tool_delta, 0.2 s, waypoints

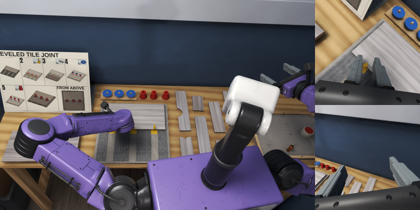R 488 655 703, -33 29 90, 89 -21 40, 94. L -152 971 664, -33 80 50, 80 -4 60, 24. Base. Camera 1048, 5 78 62, 100 -6 0

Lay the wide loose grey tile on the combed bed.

R500499500 L520492496481512492500
